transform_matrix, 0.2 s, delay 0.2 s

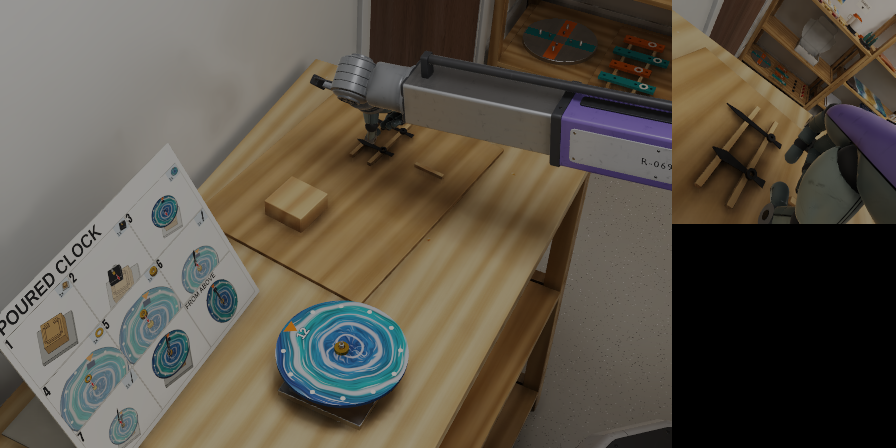R 709 -263 80, -2 -2 -100, -33 -94 3, 7, tips 18 29 104, 18 67 105, 6 36 87, -8 31 78, -18 32 70. Base. Camera 390 1247 1369, 18 -69 -70, -96 -26 1
matrix: 0.943 -0.333 -0.017 0.709 -0.333 -0.943 -0.022 -0.263 -0.009 0.026 -1.000 0.080; gripper: 0.007; thumb: 0.018 0.029 0.104; index: 0.018 0.067 0.105; middle: 0.006 0.036 0.087; ring: -0.008 0.031 0.078; little: -0.018 0.032 0.070
base: 0.000 0.000 0.000

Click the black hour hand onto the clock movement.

matrix: 0.940 -0.342 -0.016 0.711 -0.342 -0.939 -0.030 -0.283 -0.005 0.033 -0.999 0.035; index: 0.017 0.067 0.105; middle: 0.006 0.036 0.086; ring: -0.008 0.031 0.077; little: -0.018 0.032 0.071
